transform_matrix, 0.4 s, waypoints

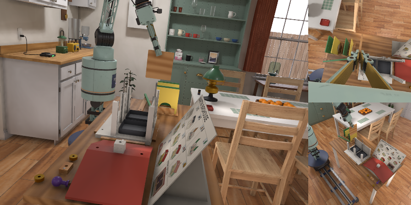R 523 -676 386, 42 1 -91, -1 -100 -1, 5. Base. Camera 594 -2062 496, -4 96 -28, 99 8 11
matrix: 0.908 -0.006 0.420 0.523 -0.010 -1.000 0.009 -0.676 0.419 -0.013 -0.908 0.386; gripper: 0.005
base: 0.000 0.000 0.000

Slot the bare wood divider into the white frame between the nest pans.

matrix: 0.907 -0.013 0.421 0.472 -0.012 -1.000 -0.005 -0.814 0.421 -0.001 -0.907 0.422; gripper: 0.000
